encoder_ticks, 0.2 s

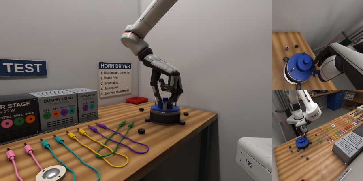R joints 44 26 97 -55 110 118, 324 -378 910, -1 0 -100, -98 20 1, 21, tips 21 45 176, 34 88 178, 9 88 178, -14 57 94, -31 56 85. Torso joints 465. Base. Camera 422 260 1038, 4 -99 -14, -100 -4 0
2545,2340,3150,1426,3304,3387,21,21,45,176,34,88,178,9,88,178,-14,57,94,-31,56,85,465,0,0,2048

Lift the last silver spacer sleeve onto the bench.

2547,2353,3160,1445,3269,3409,21,21,45,176,34,88,178,9,89,178,-14,57,94,-30,56,85,465,0,0,2048
